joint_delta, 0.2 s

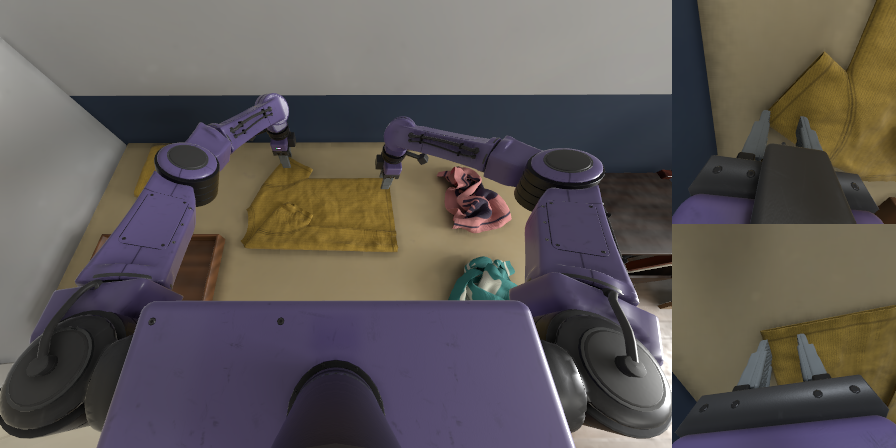R joints 83 31 73 75 -68 -81 -21, 568 -170 830, 0 0 -100, -100 1 0, 38. L joints 81 9 64 31 -47 -82 -46, 661 179 829, 0 0 -100, -100 0 0, 39. Torso joints 788. Base. Head 0 66. Camera 110 0 1481, 41 0 -91, 0 -100 0

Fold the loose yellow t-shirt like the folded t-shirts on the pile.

R488489496478492516486500 L479479501454502505476500 B500500500
